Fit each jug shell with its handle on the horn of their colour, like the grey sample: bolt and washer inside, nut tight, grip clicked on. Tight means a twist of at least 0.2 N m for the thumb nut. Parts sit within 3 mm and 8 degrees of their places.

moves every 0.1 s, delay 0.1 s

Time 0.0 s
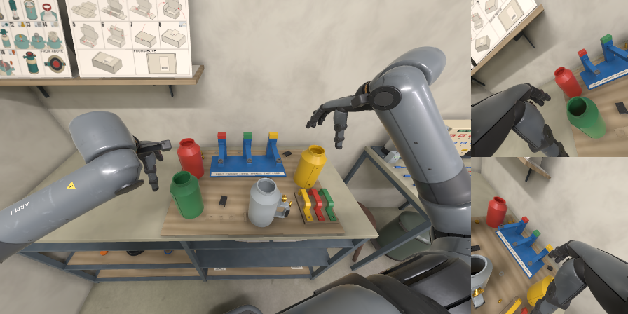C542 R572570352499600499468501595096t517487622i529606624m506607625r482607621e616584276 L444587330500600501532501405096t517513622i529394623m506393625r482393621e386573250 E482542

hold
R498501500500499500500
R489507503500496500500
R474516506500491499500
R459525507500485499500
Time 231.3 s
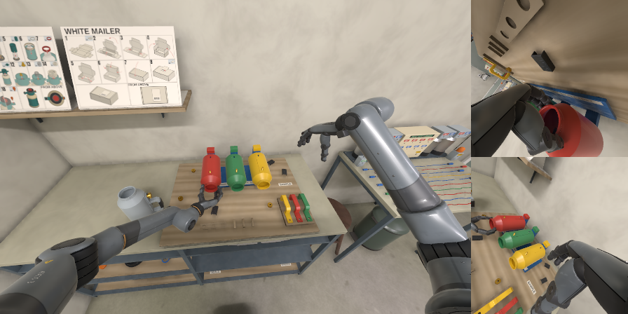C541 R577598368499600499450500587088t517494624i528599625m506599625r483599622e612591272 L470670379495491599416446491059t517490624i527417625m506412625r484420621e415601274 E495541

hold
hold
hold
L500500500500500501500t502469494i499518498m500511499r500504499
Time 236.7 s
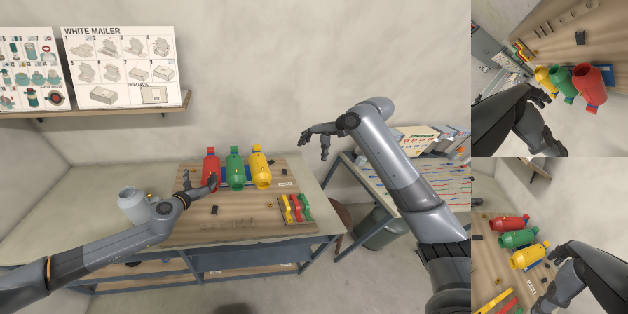C541 R577597368499600499450500587088t517494624i528599625m506599625r483599622e612591272 L463621360485495599416448485087t517505623i528402625m506401624r483401621e388590250 E495541

L461499519493486495500e497494501
L456500520492484494500e497493502
L452500519491482494500e497493502
L449501516489481493500e497493501
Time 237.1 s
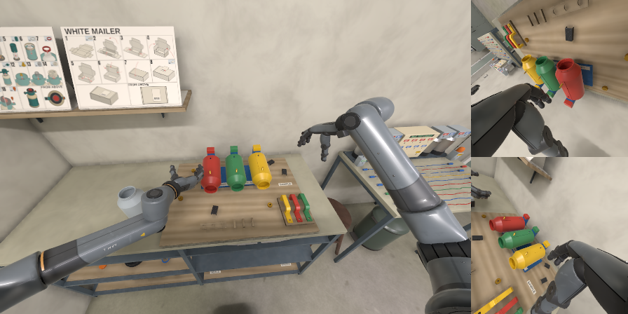C541 R577598368499600499450500587088t517494624i528599625m506599625r483599622e612591273 L445622368464508593417453472087t517505623i528402625m506401624r483401621e387588251 E495541

L447503513488481492500e496492501
L447505509487481490500e496492501
L450506504485481489500e496491501
L454506499484482489500e496490502
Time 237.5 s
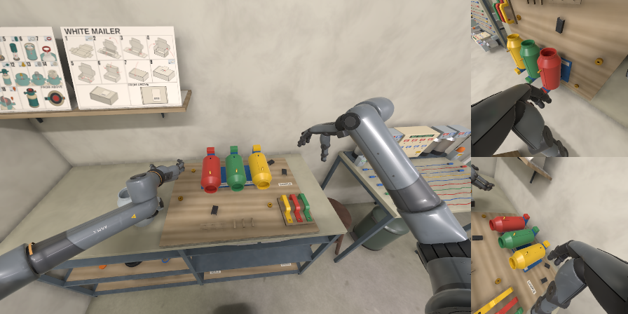C541 R577598368499600499450500587088t517494624i528599625m506599625r483599622e612591272 L421624373443530576420457457087t517505623i528402625m506401624r483401621e385584251 E495541

L458506495484483488500e495489500
L465507491483484486500e496489501
L472506487482486485500e496489501
L480504484482488484500e496489501
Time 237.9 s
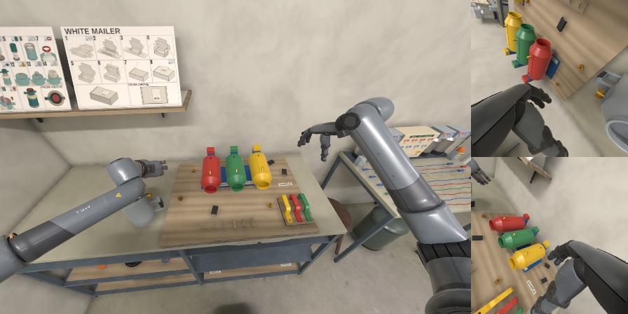C541 R577598368499600499450500587088t517494624i528599625m506599625r483599622e612591272 L404628369436558550424460449087t517505623i528402625m506401624r483401621e383579252 E495541

L488501483483491483500e496490500
L495498482484493482500e497491500
L501495482485495481500
L506492482486497481500
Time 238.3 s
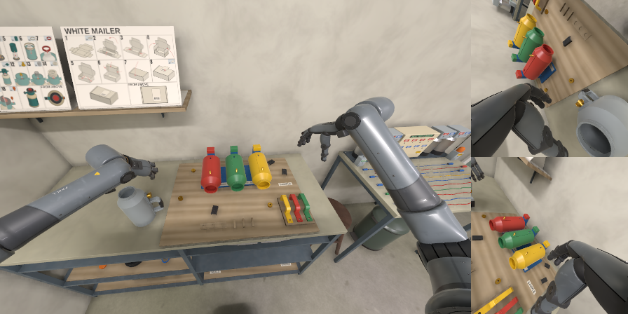C541 R577597368499600499450500587088t517494624i528599625m506599625r483599622e612591272 L400629361449582526421468448087t517505623i528402625m506401624r483401621e382575252 E495541

L511489483487499482500
L514486484489500483500
L515483486491501483500e497490499
L515483487492502484500e497489499
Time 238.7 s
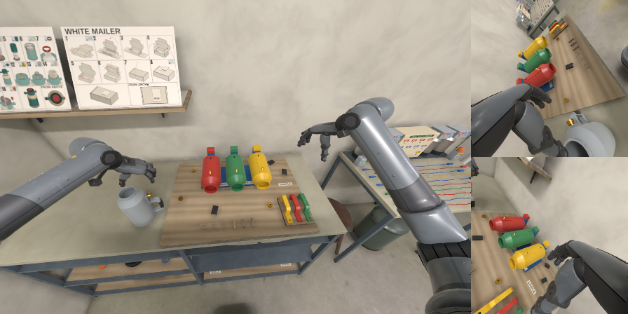C541 R577598368499600499450500587088t517494624i528599625m506599625r483599622e612591272 L406624353473596510414481452087t517505623i528402625m506401624r483401621e381571251 E495541

L515482488493503486500
L513484490494503488500
L511485492496502490500
L509488494497502492500
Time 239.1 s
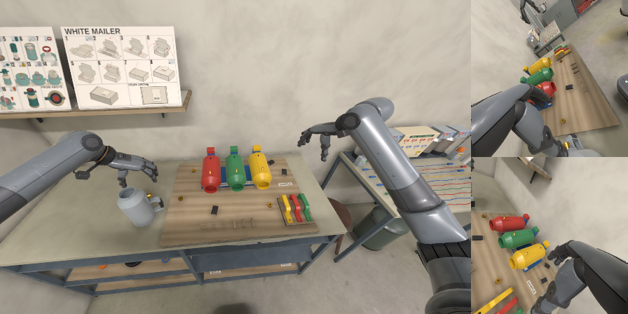C541 R577598368499600499450500587088t517494624i528599625m506599625r483599622e612591273 L412617348493600502410494457087t517505623i528402625m506401624r483401621e380569251 E495541

L507491495498502494500e499496500
L504495497
hold
hold
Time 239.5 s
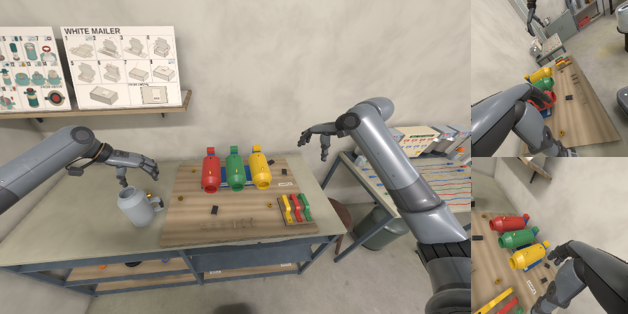C541 R577597368499600499450500587088t517494624i528599625m506599625r483599622e612591273 L415614346500600500409500459087t517505623i528402625m506401624r483401621e380568251 E495541

hold
L494502501t500502500i500498500m500498500r500498500
L487506503
L476513506500500499500t500502500
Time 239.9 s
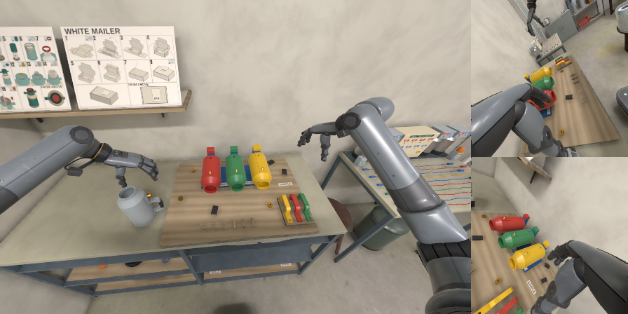C541 R577597368499600499450500587088t517494624i528599625m506599625r483599622e612591273 L412615347500600500409500459090t517507623i528400625m506400624r483400621e380569251 E495541

L466519508
L459526509
L458530510
L461531510
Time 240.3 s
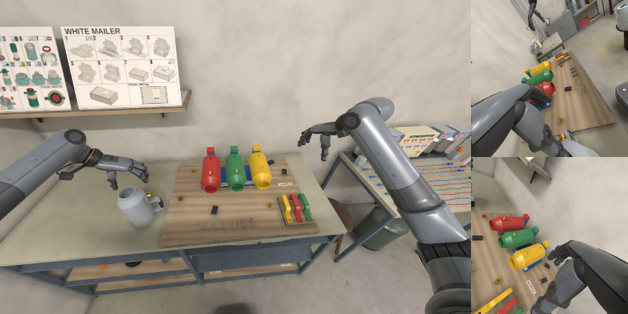C541 R577597368499600499450500587088t517494624i528599625m506599625r483599622e612591272 L396625350501600500409501459091t517507623i528400625m506399624r483400621e383573256 E495541

L466528508
L476521505
L486513503
L494506502
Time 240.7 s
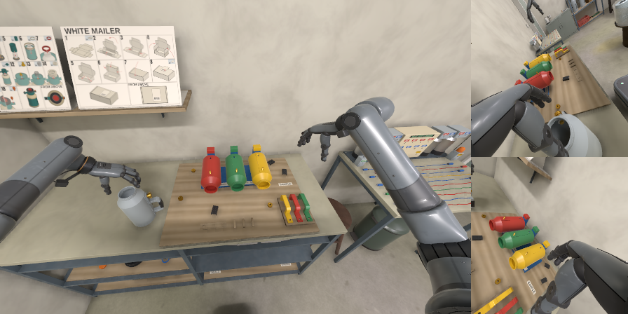C541 R577597368499600499450500587088t517494624i528599625m506599625r483599622e612591272 L386635353501600500409501459091t517507623i528400625m506399624r483400621e387576262 E495541

hold
hold
hold
L499503499
L499506499
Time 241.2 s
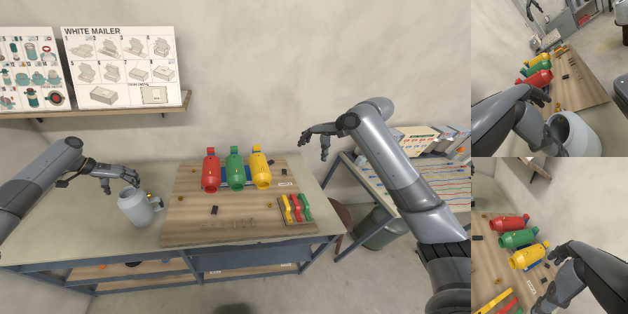C541 R577597368499600499450500587088t517494624i528599625m506599625r483599622e612591273 L385635353500600500409500459091t517507623i528400625m506399624r483400621e387577263 E495541

L500512500501500500500
L500517500
L500518500
L500516500
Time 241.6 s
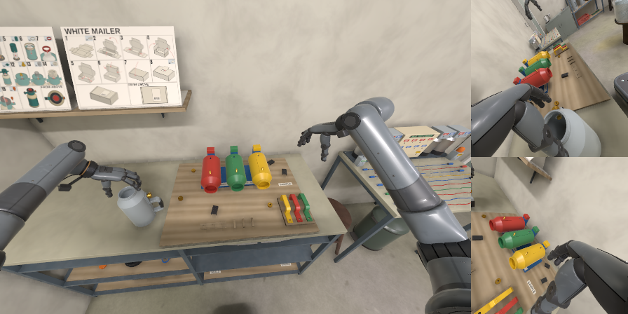C541 R577597368499600499450500587088t517494624i528599625m506599625r483599622e612591273 L385641353500600501409501459091t517507623i528400625m506399624r483400621e389579264 E495541

L500512500
L500506500
L500502500
hold
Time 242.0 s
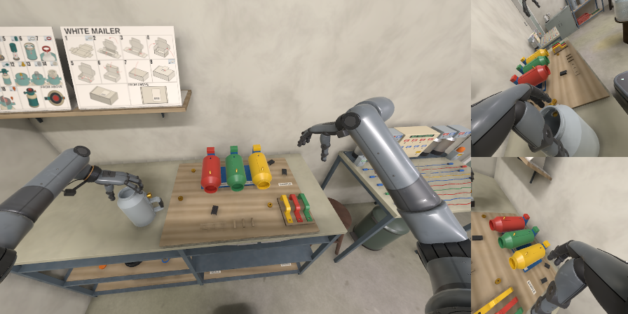C541 R577597368499600499450500587088t517494624i528599625m506599625r483599622e612591272 L385645353500600501409501459091t517507623i528400625m506399624r483400621e390581264 E495541

hold
Lt500496500i500503500m500503500r500502500
Lt500494500i499505500m500506500r500504500
Li500505500r500504500
Lt500495500i500505500m500506500r500504500
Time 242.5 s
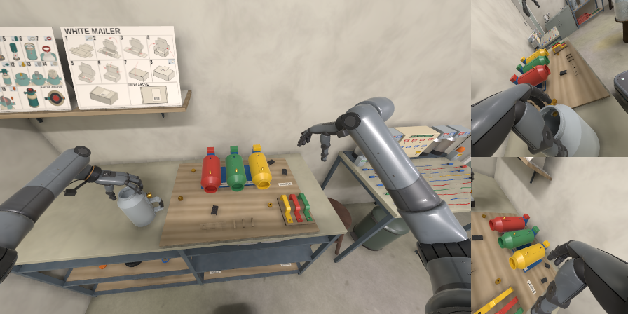C541 R577597368499600499450500587088t517494624i528599625m506599625r483599622e612591272 L385646353500600501409501459081t517502624i528405625m506404624r483403621e390581264 E495541

Lt500495500i500505500m500505500r500504500
Lt500495500i500505500m500505500r500504500
Lt500495500i500505500m500505500r500504500
Lt500495500i500505500m500505500r500505500
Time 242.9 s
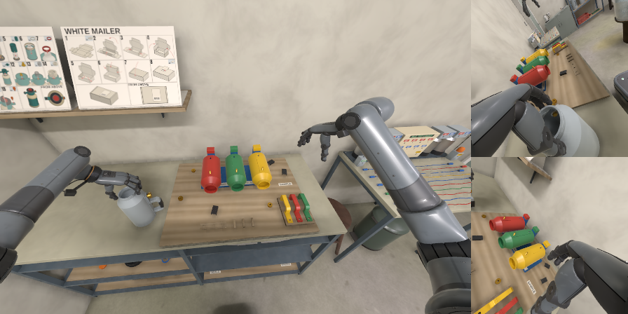C541 R577597368499600499450500587088t517494624i528599625m506599625r483599622e612591273 L385646353500600501409501459070t517496624i527411625m506410624r483408621e390581264 E495541

Lt500495500i500505500m500505500r500505500
Lt500495500i500505500m500500501r500505500
Lt500501500i500505500m500499500r500505500
Lt499500500i500501500m500501500r500505500
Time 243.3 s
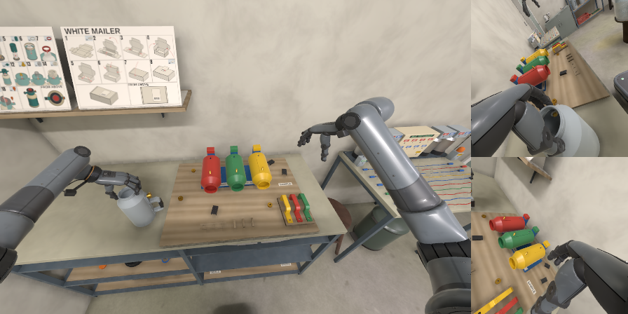C541 R577597368499600499450500587088t517494624i528599625m506599625r483599622e612591273 L385646353500600501409501459064t517494624i527415625m506411625r484414621e390581264 E495541

Lt501478498i499511499m500507499r500506500
Lt503455491i498523497m500514498
Lt506442480i497532493m500518497
Lt506444481m500519497r501509499
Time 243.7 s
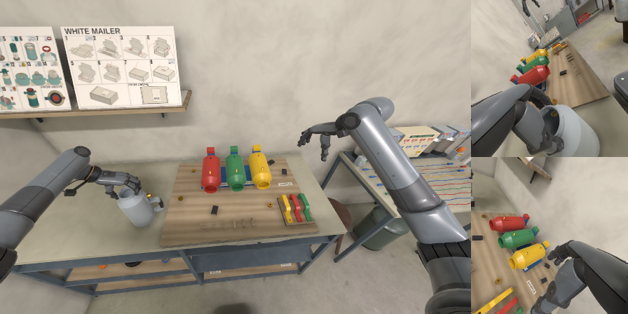C541 R577597368499600499450500587088t517494624i528599625m506599625r483599622e612591273 L385646353500600501409500459060t516490623i527417625m506412625r484418621e390581264 E495541

Lt507444479i497535492m500522496
Lm500523495
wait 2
L500496500
L500491500
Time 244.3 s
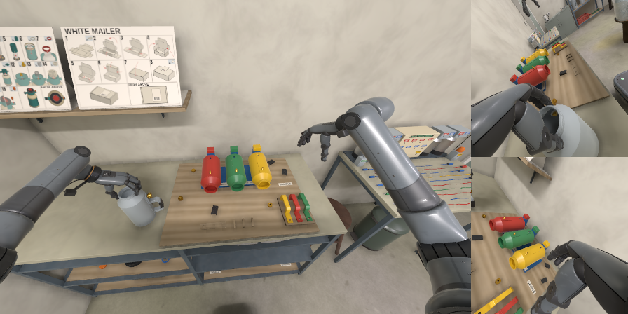C541 R577597368499600499450500587088t517494624i528599625m506599625r483599622e612591272 L385645353500600501409500459059t516490624i527417625m506412625r484419621e390580264 E495541

L501482500e493490495
L503475499t508443478i497534491
L512471498501501499500
L523473497501502499500
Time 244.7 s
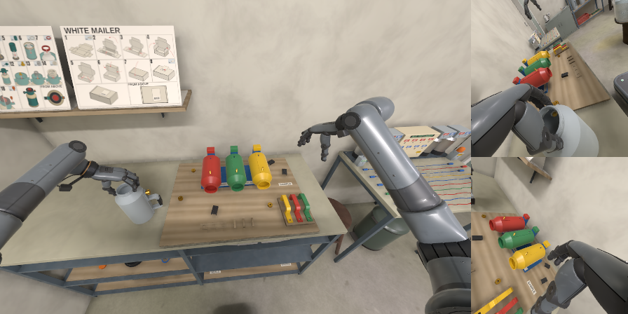C541 R577597368499600499450500587088t517494624i528599625m506599625r483599622e612591272 L387636353500600501409501459059t516490624i527417625m506412625r484419621e387577261 E495541

L536479497500504500500
L547485497500505500500
L553490497500505499500
L555492496500505499500
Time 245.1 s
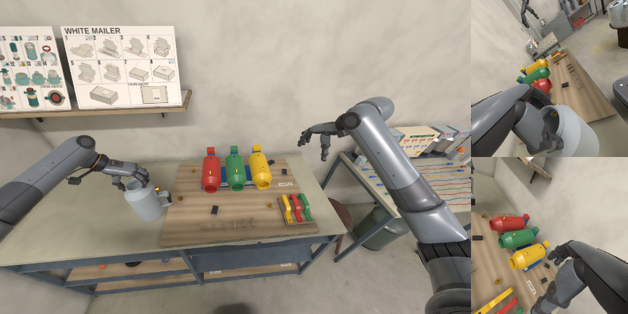C541 R577597368499600499450500587088t517494624i528599625m506599625r483599622e612591272 L405630352500600501406500465059t516490624i527417625m506412625r484420621e385576258 E495541

L555494495500506499500e502502502
L556494495500506499500e503501505
L555494496501506499500
L555496496501506499500
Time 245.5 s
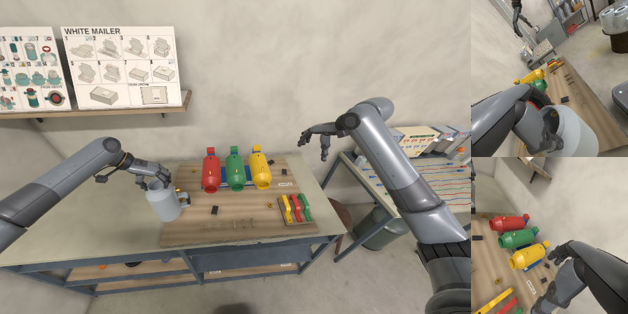C541 R577598368499600499450500587088t517494624i528599625m506599625r483599622e612591272 L429628350500600501403500474059t516490624i527417625m506412625r484420621e386578260 E495541

L556496497500505499500
L556497496500505499500t509443478
L555498496500506499500
L555498496501506499500
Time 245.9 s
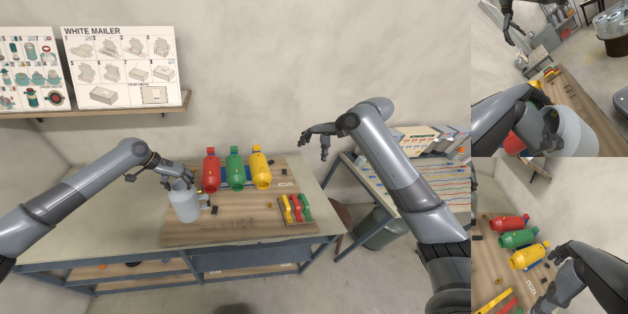C541 R577598368499600499450500587088t517494624i528599625m506599625r483599622e612591272 L453627349500600501402500482059t518490624i527417625m506412625r484420621e391582266 E495541

L555498496501506499500
L555499496501505499500
L555500496500505500500e522505522
L555501496500506500500e525504523
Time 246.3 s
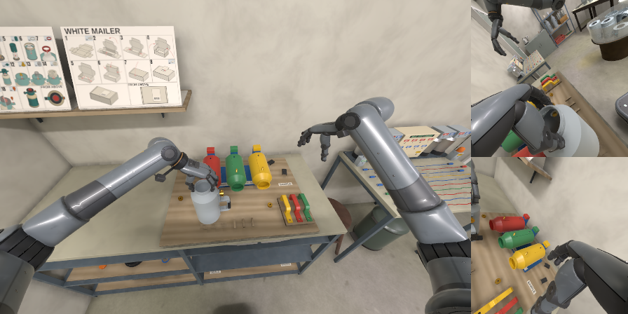C541 R577597368499600499450500587088t517494624i528599625m506599625r483599622e612591272 L477627347500600501401500490059t519490624i527417625m506413625r485421621e400585275 E495541

L555501496501506499500e528505522
L555501496501506499500
L555503495501505499500
L553505495501505499500
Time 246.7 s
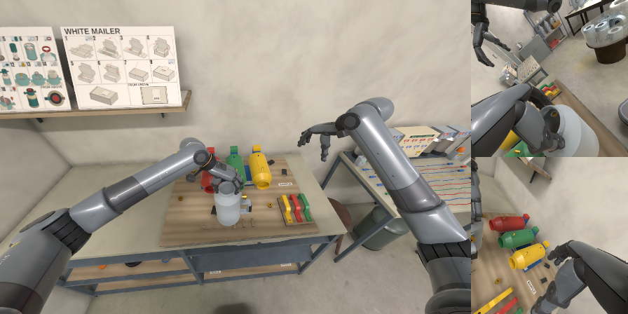C541 R577598368499600499450500587088t517494624i528599625m506599625r483599622e612591272 L501629346500600501400500499059t519490624i527417625m506413625r485421621e414587285 E495541

L547508496500505499500t505443478m500521496r500508499
L539512497500504499500
L526516498
L514516499501501499500
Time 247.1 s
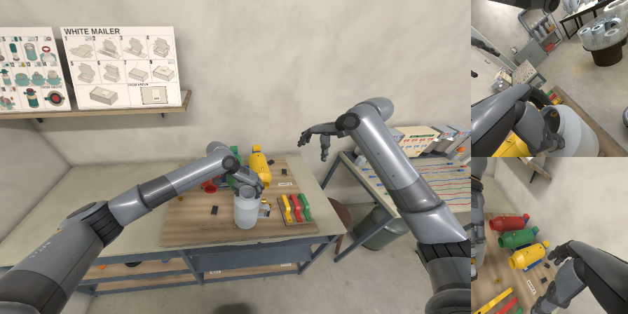C541 R576598368499600499450500587088t517494624i528599625m506599625r483599622e611591272 L518635345500600501400500504059t518490624i527417625m506413625r485421621e426590289 E495541

L505513499
L501507499
L499503499
hold
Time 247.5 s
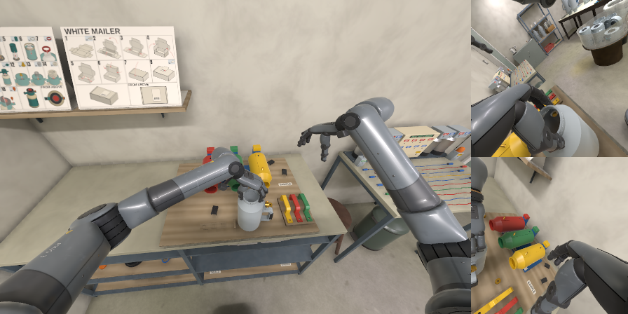C541 R577598368499600499450500587088t517494624i528599625m506599625r483599622e612591272 L519639345501600501400501505059t518490624i527417625m506413625r485421621e428591289 E495541

hold
hold
Lt504443478
hold
L499498499
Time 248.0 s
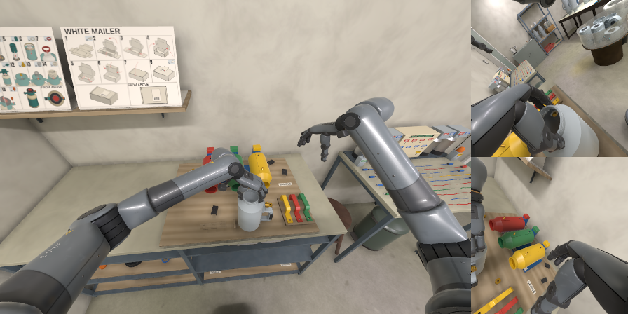C541 R577598368499600499450500587088t517494624i528599625m506599625r483599622e612591272 L519639345501600501400501505059t517490624i527417625m506413625r485421621e428591289 E495541

hold
hold
hold
L500500500
L500503500500500500500
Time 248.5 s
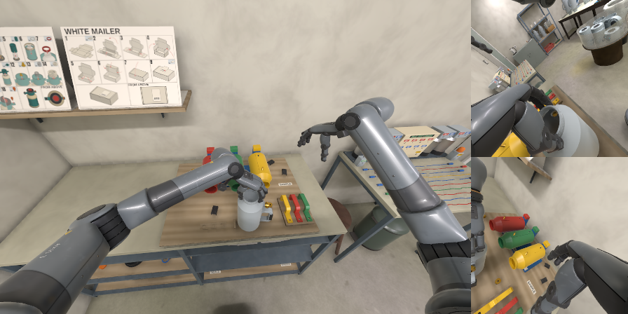C541 R577598368499600499450500587088t517494624i528599625m506599625r483599622e612591272 L519639345501600501400501505059t516490624i527417625m506412625r484420621e428591289 E495541

L501506500
L501507500
L500505500500500500500
L500502499
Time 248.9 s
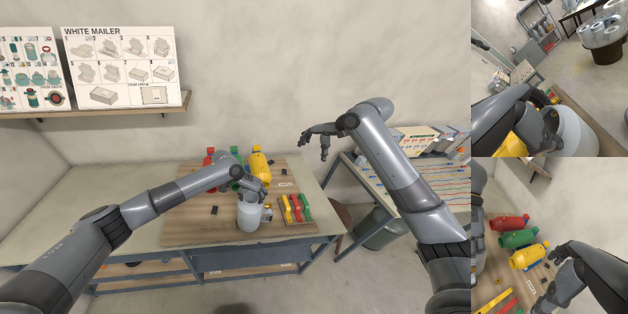C541 R577598368499600499450500587088t517494624i528599625m506599625r483599622e612591272 L519642345500600501400500505059t516490624i527417625m506412625r484420621e429592289 E495541

hold
hold
L500500499t503468495i499518498m500511499r500504499
Lt501500500i500501500m500501500r500501500
Lt500501500i500499500m500499500r500499500
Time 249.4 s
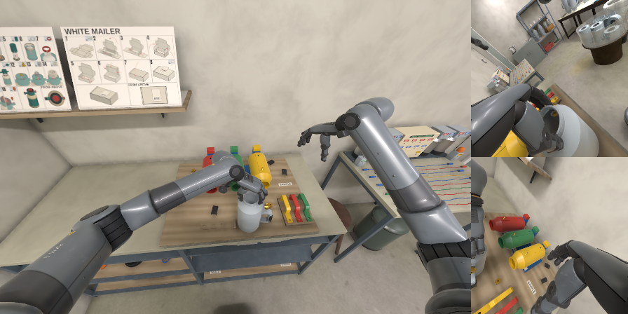C541 R577598368499600499450500587088t517494624i528599625m506599625r483599622e612591272 L519643345500600501400500505060t516491624i527417625m506412625r484420621e429592289 E495541

Lt500501500i500498500m500498500r500498500
L499501500t500500499i500498500m500498500r500497500
Lt500501500i500498500m500497500r500497500
Lt500507499i501492500m500492500r499492500
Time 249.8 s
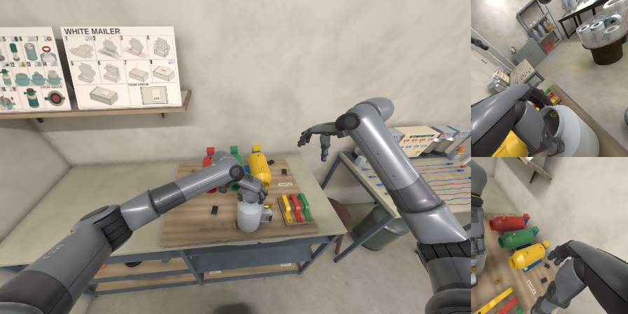C541 R577598368499600499450500587088t517494624i528599625m506599625r483599622e612591272 L519643345500600501400500505065t516494623i527415625m506410625r484417621e429592289 E495541

Lt501512499i501488500m500487500r499488500
Lt501512500i501486500m500486500r499486500
Lt501506501i501492500m500492500
Li500498500m500498500
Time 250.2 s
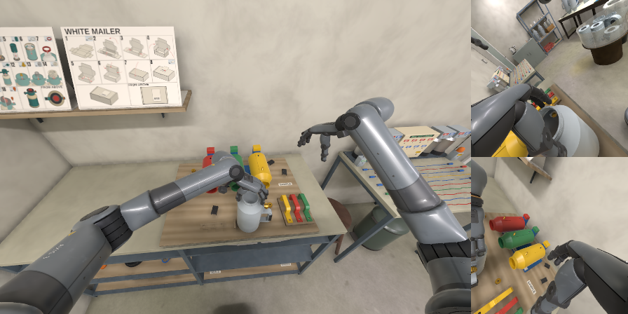C541 R577598368499600499450500587088t517494624i528599625m506599625r483599622e612591272 L519643345500600501400500505092t517507623i528400625m506396625r483404621e429592289 E495541

Lt500498500i500503500m500502500
Li500502500m500504500
Lm500504500
Lm500505500
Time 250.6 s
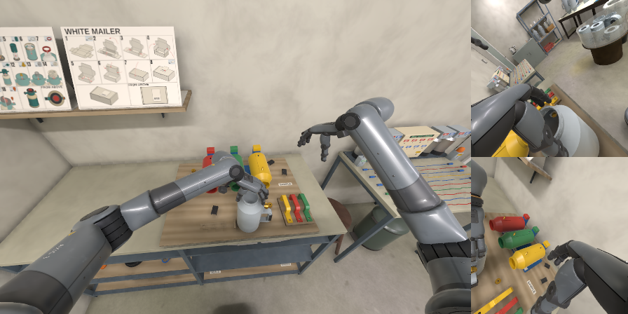C541 R577598368499600499450500587088t517494624i528599625m506599625r483599622e612591272 L519643345500600501400500505089t517505624i528402625m506397625r483401621e429592289 E495541

hold
L500497500
L500493500
L500488500
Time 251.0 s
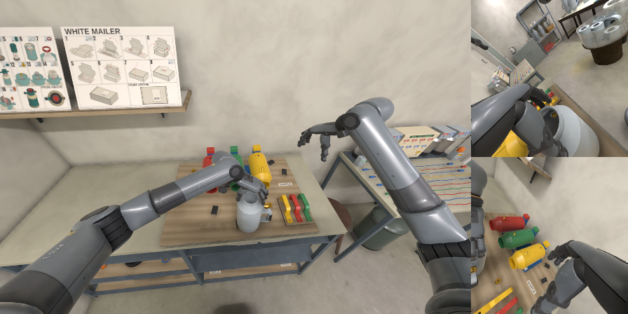C541 R577598368499600499450500587088t517494624i528599625m506599625r483599622e612591272 L519642345500600501400500505087t517505623i528402625m506401625r483401621e428592289 E495541

L500482500499500501500
L500481500
L500485500
L499491500
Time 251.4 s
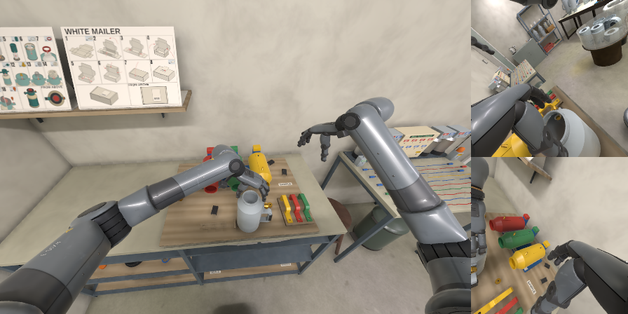C541 R577598368499600499450500587088t517494624i528599625m506599625r483599622e612591272 L520635345500600501400500505087t517505623i528402625m506401625r483401621e428589290 E495541

hold
hold
hold
hold
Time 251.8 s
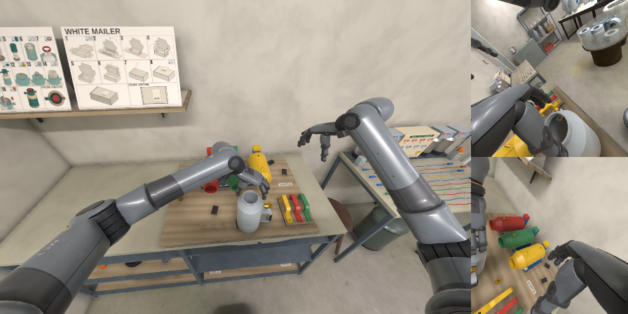C541 R577598368499600499450500587088t517494624i528599625m506599625r483599622e612591272 L519634345500600500400500505087t517505623i528402625m506401625r483401621e428589290 E495541

hold
L501500500
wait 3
B503500500
B513500500
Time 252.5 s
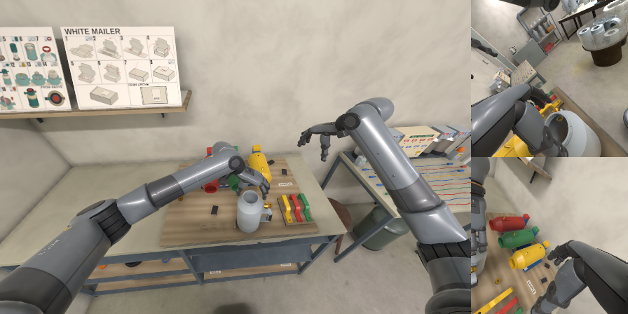C541 R577598368499600499450500587088t517494624i528599625m506599625r483599622e612591273 L520634345500600500400500505087t517505623i528402625m506401625r483401621e428589291 E495541

B527500500
B539500500
B548500500
B553500500
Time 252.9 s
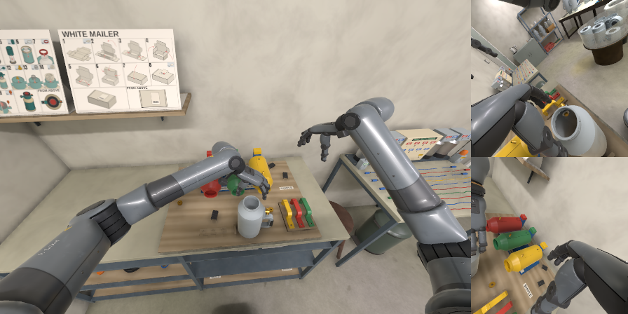C541 R577597368499600500450500587088t517494624i528599625m506599625r483599622e611591277 L520633345500600501400500505087t517505623i528402625m506401625r483401621e428589295 E495541

B554500500
B551500499
B543500499
B532500499
